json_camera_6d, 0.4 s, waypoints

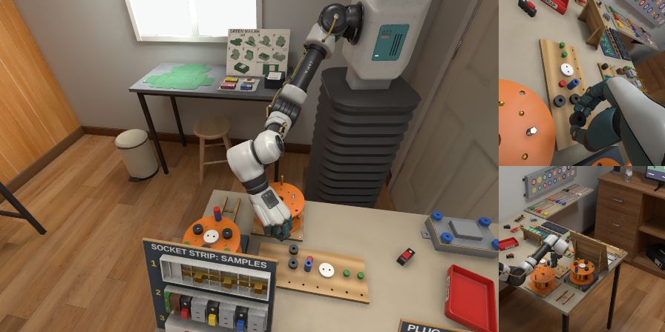R 72 173 695, 3 76 65, 64 48 -59, 19, tips 15 30 123, 23 65 125, 6 64 125, -10 42 56, -22 41 51. Base. Camera 685, -4 -76 -65
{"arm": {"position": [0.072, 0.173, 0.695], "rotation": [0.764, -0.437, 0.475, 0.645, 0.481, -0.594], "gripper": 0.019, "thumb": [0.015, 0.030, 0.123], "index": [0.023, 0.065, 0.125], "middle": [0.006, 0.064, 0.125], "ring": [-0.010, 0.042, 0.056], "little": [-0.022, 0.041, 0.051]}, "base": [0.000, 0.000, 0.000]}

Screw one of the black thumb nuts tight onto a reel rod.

{"arm": {"position": [0.100, 0.067, 0.680], "rotation": [0.395, -0.610, 0.687, 0.918, 0.230, -0.323], "gripper": 0.005, "thumb": [0.016, 0.041, 0.121], "index": [0.023, 0.058, 0.123], "middle": [0.006, 0.059, 0.122], "ring": [-0.011, 0.042, 0.056], "little": [-0.021, 0.041, 0.052]}, "base": [0.000, 0.000, 0.000]}
